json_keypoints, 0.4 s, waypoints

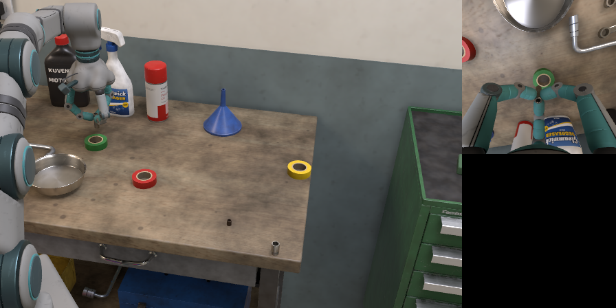R 416 545 987, 0 -1 -100, 0 100 -1, 9, tips 0 -15 160, 12 6 160, -12 7 160. Camera -52 -740 1771, 48 68 -56, 82 -57 3
{"arm": {"points": [415.4, 546.2, 1107.2, 415.5, 530.8, 987.3, 415.5, 559.8, 987.1], "thumb": [0.0, -15.4, 159.7], "index": [11.6, 6.4, 160.1], "middle": [-12.3, 7.2, 160.1]}}

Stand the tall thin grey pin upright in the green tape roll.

{"arm": {"points": [412.0, 557.5, 1093.8, 412.0, 547.7, 973.8, 412.0, 567.7, 973.8], "thumb": [0.0, -12.0, 157.4], "index": [6.2, 3.7, 156.2], "middle": [-6.9, 4.4, 156.1]}}
